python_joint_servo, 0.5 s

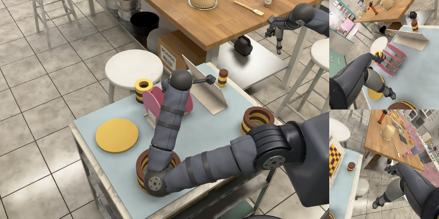R joints 94 19 -71 88 -122 95 -117, 611 -30 320, 0 0 -100, 100 0 0, 96, tips 15 -12 123, 21 106 124, 4 106 125, -13 107 122, -28 104 102. L joints 1 65 34 129 71 -99 23, 404 411 263, 0 0 -100, -100 0 0, 96, tips 15 12 123, 23 -106 124, 6 -106 125, -10 -40 66, -22 -39 60. Torso joints 684. Base. Camera -411 596 1128, 67 -11 -74, -17 -99 0
right.servo_j([1.632, 0.324, -1.242, 1.538, -2.126, 1.656, -2.045])
right.gripper.move(0.096)
right.move_thumb(0.015, -0.012, 0.123)
right.move_index(0.021, 0.106, 0.124)
right.move_middle(0.004, 0.106, 0.125)
right.move_ring(-0.013, 0.107, 0.122)
right.move_little(-0.028, 0.104, 0.102)
left.servo_j([0.012, 1.127, 0.588, 2.249, 1.236, -1.721, 0.396])
left.gripper.move(0.096)
left.move_thumb(0.015, 0.012, 0.123)
left.move_index(0.023, -0.106, 0.124)
left.move_middle(0.006, -0.106, 0.125)
left.move_ring(-0.010, -0.040, 0.066)
left.move_little(-0.022, -0.039, 0.060)
torso.move(0.684)
base.move(0.000, 0.000, 0.000)

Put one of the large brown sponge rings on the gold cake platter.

right.servo_j([1.632, 0.317, -1.245, 1.529, -2.128, 1.654, -2.047])
left.servo_j([0.010, 1.124, 0.588, 2.243, 1.233, -1.717, 0.389])
left.move_little(-0.021, -0.039, 0.060)
base.move(0.007, 0.000, 0.073)
